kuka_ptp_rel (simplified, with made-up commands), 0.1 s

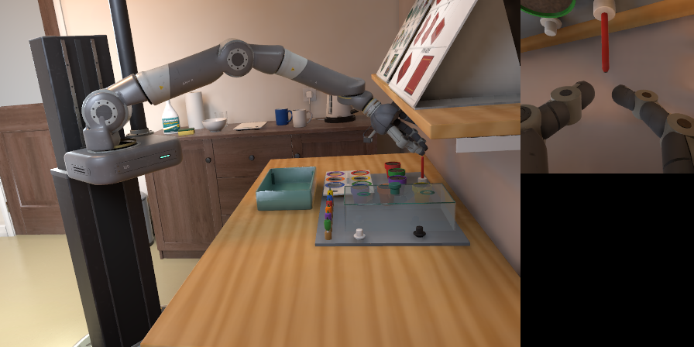R joints -54 68 8 49 -79 49 -13, 671 670 124, 75 17 -64, -17 98 6, 17, tips 0 -25 175, 30 124 158, 0 15 176, -30 124 158. Torso joints 703. Base. Camera 1184 -564 422, -67 69 -26, 73 68 -9

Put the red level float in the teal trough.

PTP_REL {A1 0.01, A2 0.06, A3 0.00, A4 -0.10, A5 0.05, A6 0.00, A7 -0.07}
GRIP(20.9)
SET_thumb({thumb_x 0.0, thumb_y -2.4, thumb_z 1.3})
SET_index({index_x 0.0, index_y 1.9, index_z -2.2})
SET_middle({middle_x 0.0, middle_y 6.4, middle_z 2.3})
SET_ring({ring_x 0.0, ring_y 1.9, ring_z -2.2})
